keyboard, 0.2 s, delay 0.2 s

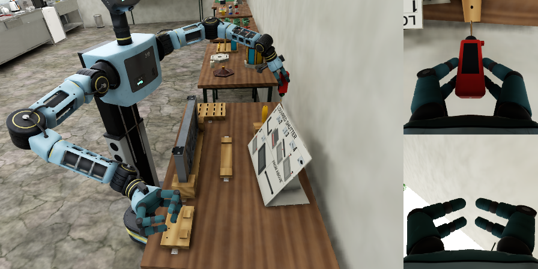R -109 503 343, 70 0 -71, 71 0 70, 13, tips 19 -15 109, 19 15 109, -19 15 109, -19 -15 109. L 382 546 1186, 51 86 -3, 4 1 100, 36, tips 19 25 130, 19 -26 131, -19 -26 130, -19 26 130. Base. Camera 892, -4 59 81, 100 8 0

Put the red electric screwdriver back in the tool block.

R> x1 L> f17 x15
